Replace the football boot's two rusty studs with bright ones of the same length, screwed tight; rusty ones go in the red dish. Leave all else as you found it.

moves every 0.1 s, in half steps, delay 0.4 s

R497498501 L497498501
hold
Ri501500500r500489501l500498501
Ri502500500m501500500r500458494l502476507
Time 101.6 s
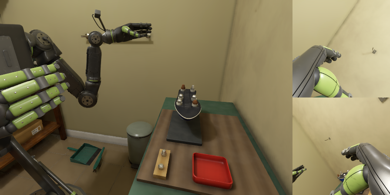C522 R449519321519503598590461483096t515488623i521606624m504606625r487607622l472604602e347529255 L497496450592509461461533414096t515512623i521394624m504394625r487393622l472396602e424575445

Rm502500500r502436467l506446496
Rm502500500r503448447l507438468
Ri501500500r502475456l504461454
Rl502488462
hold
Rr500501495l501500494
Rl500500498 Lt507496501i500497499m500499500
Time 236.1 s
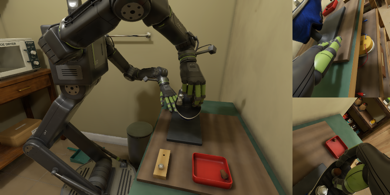C522 R542557386500600499510499400019t515530624i523564625m506564625r490540566l479539560e491478362 L527597454506599485474516595029t556396574i526359600m505346602r482355597l460377585e471568540

R499500497500476500500t501509497i499495498m500497499e492512476 Lm500523519
R499500497500464500500t503527490i498486495m499490495r500500497l500500498 Lm500524520
R499500497500450500500t505540480i497479492m498483490
R500498496500426500500t504533485i497482493m499487493l501500497e464514436
R502498494500410500500t504533483i496479491m501492496r500500497l501501497
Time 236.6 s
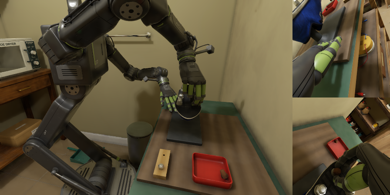C522 R542556386500600499520499402014t515532624i523562625m507558625r490541566l479539560e490478359 L527598454506599485474516595029t556396574i526359600m504346602r482355597l460377585e471568540

R503498492500422500500t503533482i496477490m501499500
R502498494501444498500t502535481i497474489m500497499r500500497l500500498 Li500501500
R503498497501472498500t499531485i499478492m500499500r500500497l500500498 Lm501524519
Rt497526488i501479493m500502501l500500498
R503498497500498500500t496522491i500481494m501505503r499501497l500501498 Li501495494
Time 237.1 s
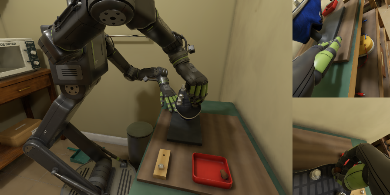C522 R542557385499600499576500435001t519538623i522562626m505544618r490541561l479540556e481482344 L527597454506599485474516595029t556396574i526359600m504346602r482355597l460377585e471568539

Rt496517494i497485495m501506504l500501498
Rt500511496i497489496m501507504 Lm502524519
Rt500507498i498492498m500505503
R504500500502504501500t500503499i500497499m500501501 Lm501524520
R506500502502510501500t500500499i500501500m500500499r500500501l500500501 Lm501525520
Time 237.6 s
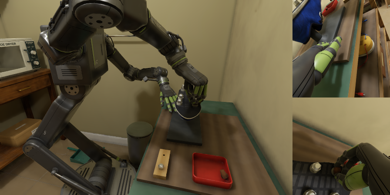C522 R542556385500600499584499445001t515538623i525562626m505545619r490541558l479540553e478483341 L527597454506599485474516595028t556396574i526360602m504347602r482355597l460377585e471568539

R505498504500526500500t500498500i500503500m500502500
R505494504500548500500t501497499i500506500m500505500e532488541
R503490503500580500500t501492500i499508500m500517505r500500503l501498502 Lm502525521
R503488503500606500500t502491500i499504499m501522506r500500504l501499504e555496576
R503492503500616500500i499500500m501522506r500499503l500500503e556506580
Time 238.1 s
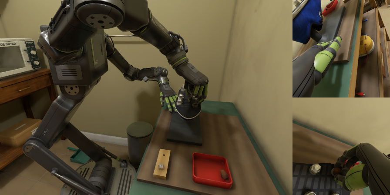C522 R543556385500600499579500438005t514534624i525563626m505546618r490541558l478541553e480482343 L527597454506599485474516595028t556396574i527359600m504347602r482355597l460377585e471568539

R501498503499618502500t500498501i500498500m501508503r500500502l500500503e550518574
R499504502499618502500m500500501r500500502
R500506500500614500500t500502500r500500502e536534554
R498508499500600500500m500497500r500500502l500500502e524520545
R498506499500582500500m500499500r500500502e518518532 Lm500525520
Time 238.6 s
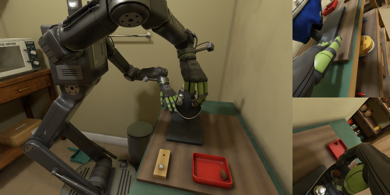C522 R543555386500600500497500400030t515525624i524568626m506571625r490541562l478540556e493483361 L527598454506599485474516595029t556396574i527359600m505346602r482355597l460377585e471568539

R500504500500546500500r500500502
R501502498500516500500l501500501
R498498499 Lm500525520
R498498499
Rt500504501i499493500m500495500
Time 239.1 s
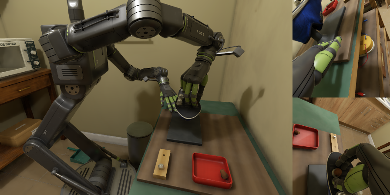C522 R543557386499600500425499434025t515527624i524567626m506567626r490541565l478539559e499489371 L527597454506599485474516595029t556396574i527359600m505347602r482355597l460377585e471568540

R500498500500498500500
R498498499500496500500t500505500i500493499m500495500
Rt500504499i500497499 Lm500524520
R500500500500496500500t500506498i500496499m500498499l500500499
R500500500500488500500t501511497i499494498m500496498r500500498l500500498 Li500501500
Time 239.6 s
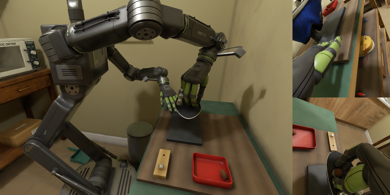C522 R543557386499600500424499435021t515528625i524564626m506565626r490541566l479539560e499489371 L527597454506599485474516595028t556396574i527359600m504347602r482355597l460377585e471568540

R500498500500474500500t501516495i498490497m500493497r500500497l500500497
R498498499500452500500
R498498499501430498500t501515495i498489497m500494498r500500497l501501497e483470481 Li500495494
R499498497501408498500t500509497i499491497m500497499r500500497
R499498497500390500500t500510497l501501498
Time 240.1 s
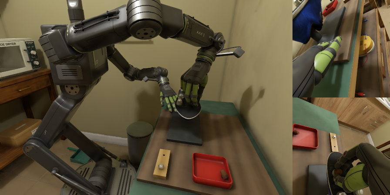C522 R543557386499600499429499429011t515534624i524560626m506559624r490541565l479539558e499489371 L527598454506599485474516595028t556396574i526361602m504346602r482355597l460377585e471568540

R501498496500384500500t499512496i498489496m500498499r500500497l500500498e461468443
R503498497500384500500t499514495i497488496l500500498
R503498499500384500500r500501497l500500498e447508412 Lm501525520
R504498500501384498500i497487495m501502501l500501498
R502498501503384499500t500511497i498488496m501501501r500501498
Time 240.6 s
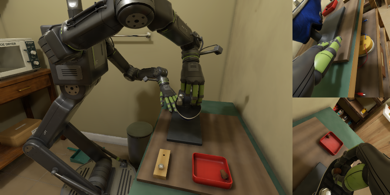C522 R542557386499600499514499401008t517535624i525560626m506555623r490540560l479540554e491480360 L527597454506599485474516595029t556396574i526360601m504346602r482355597l460377585e471568539

R502498501502386501500t500513496i497487496r500501499e424538410
R502498501500396500500t500511497i498488496m500502501r499501499l500501499
R501498503500406500500t500508497i498491497m500503501
R501498503500416500500t499505498i499493497m500504501r499501499 Lm501523519
R499498504500424500500t500503499i498494498m501505502r500501499e472510479
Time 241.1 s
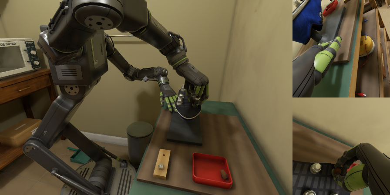C522 R543557385499600499594500466008t516535624i525560626m506555623r490542557l478541552e474486336 L527597454506599485474516595028t556396574i526359601m504347603r482355597l460377585e471568540

R499498502501430498500t501504499i498491497m501503502r500501500 Lm501523519
R501498503501432498500t502508498i498489497m500500501e493528489 Lm501523519
R499498502500432500500t502509497e503552491
R497498501500428500500
R497500501500426500500i498491496m500501500 Lm501523519
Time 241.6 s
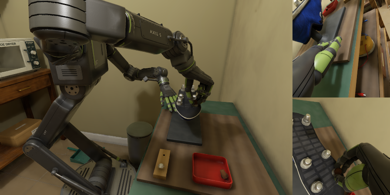C522 R543557385500600499591501542010t514534624i524560626m506558624r490543556l478542551e464491328 L527597454506599484474517595028t556396574i526359601m505347602r482355597l460377585e471568540

R497500501498420499500t502508498
R497498501497410501500t502509497i497490496
R497498501499402502500
R499498502500394500500t503511497i497488496m500498500 Lm500523519
R497498501500386500500t503508498i498489497m500500501e581506581
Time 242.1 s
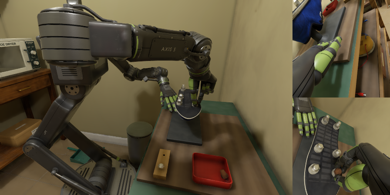C522 R543557385500600499544501590009t514535624i525560626m506557623r490543556l478542551e469502329 L527597454506599485474516595028t556396574i526359601m505347602r482355597l460377585e471568540

R497498501500382500500i498489496
R498500499498386499500
R496500499498402499500t503508498m501502501e554494584
R496500499497414501500t503510497m501501501
R498500499497420501500t503514495i499488495m501500500e527470565 Lm500523519
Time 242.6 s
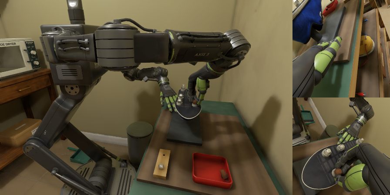C522 R544556386500600500456500590009t514535624i523560626m506557624r490543556l478542551e485505342 L527597454506599485474516595028t556396574i526359601m505347602r482355597l460377585e471568540

R499500497498424499500t503515495e520454554
R499498497500440500500t502514495i498489496m500501500e509460540
R497498497499468502500t503510497m500501501r500500499
Rt503509498i498490497m500501501
Rt503510497
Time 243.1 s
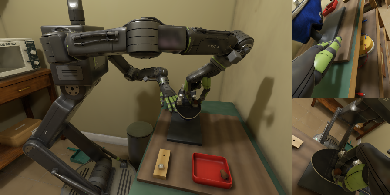C522 R544556386500600500402500518008t515535624i524559625m506557623r490543556l478542551e499499366 L527597454506599485474516595029t556396574i526359600m505346602r482355597l460377585e471568539

Rt503512496i498489496
Rt502508498i498494498m499500500
R499500497501504498500t500501500i499499500m500499500
R499498497501514498500t500498500i500502500m500502500
R501496498500532500500t501496500i500504500m501504500
